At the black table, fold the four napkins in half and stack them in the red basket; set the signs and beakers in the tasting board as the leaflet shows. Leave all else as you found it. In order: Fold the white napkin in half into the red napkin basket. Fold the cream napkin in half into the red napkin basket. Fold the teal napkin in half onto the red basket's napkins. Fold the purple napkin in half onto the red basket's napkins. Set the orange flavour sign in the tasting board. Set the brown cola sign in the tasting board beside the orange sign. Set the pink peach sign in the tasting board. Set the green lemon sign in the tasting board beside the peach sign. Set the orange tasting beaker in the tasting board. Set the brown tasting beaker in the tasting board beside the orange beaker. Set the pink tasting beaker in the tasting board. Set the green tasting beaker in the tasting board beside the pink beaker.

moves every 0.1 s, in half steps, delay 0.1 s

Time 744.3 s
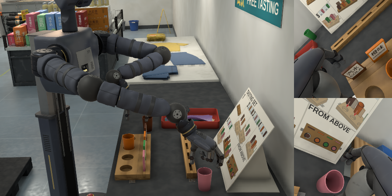C520 R551669531500600500596500473080t515499625i524594626m507594625r490540566l478539560e451595540 L486664630500600500401500514076t515499625i524409626m506408626r490460566l478460559e519604689

L513502540501492502500
L513502540501492502500
L512504541502494499500
L512504541502496499500
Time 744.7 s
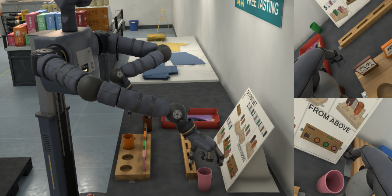C520 R551669532500600500596500473080t515499625i524594626m507594625r490540566l478539560e451595540 L489665639499600500400499508076t515499625i524409626m506408626r490460566l478460559e520603697

L513504540500496500500e503490543
L513504540
L513504540
L513506540
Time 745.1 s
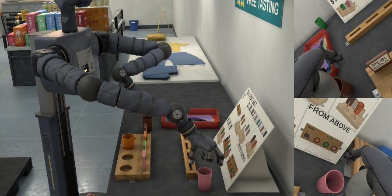C520 R551669532500600500596500473080t515499625i524594626m507594625r490540566l478539560e451596540 L493666647500600500400500505076t515499625i524409626m506408626r490460566l478460559e521602707

L512510539
L511514537
L511518537e492492542
L510526530
